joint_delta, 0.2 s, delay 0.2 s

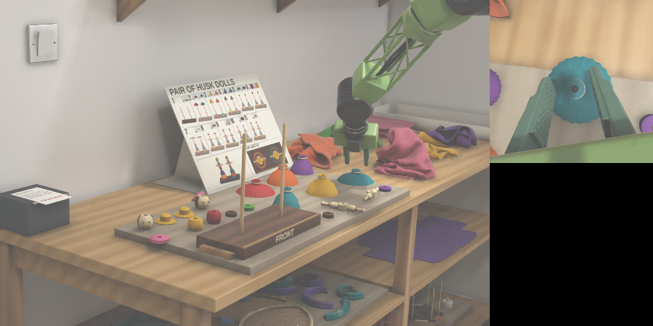R joints 19 73 63 -58 33 98, 1082 -470 869, 21 -56 -80, -94 -34 0, 40. Torso joints 816. Camera 95 1469 1389, 56 -80 -24, -81 -58 3

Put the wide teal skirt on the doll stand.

R500513494490496511500
